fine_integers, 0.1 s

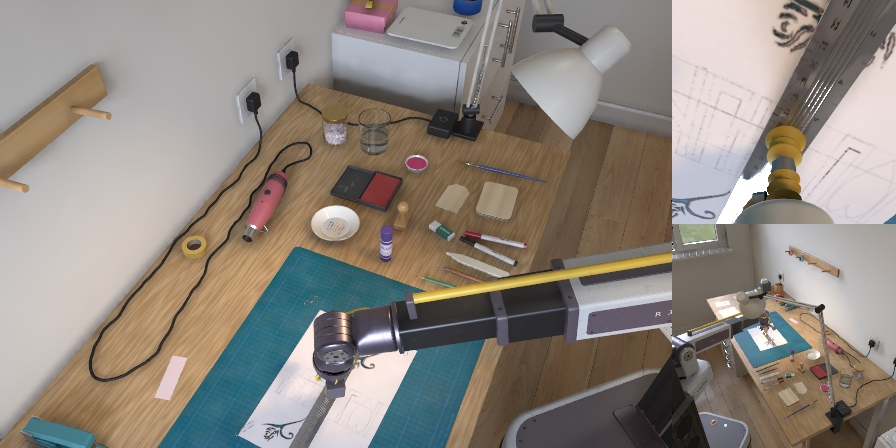R 707 -210 4, 6 -6 -100, -99 15 -6, 40. Camera 854 337 1061, -20 -65 -73, -94 33 -3
70720,-21034,390,20453,-23805,1339,4000

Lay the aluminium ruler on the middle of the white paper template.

70036,-21452,2581,20493,-23859,1621,4000
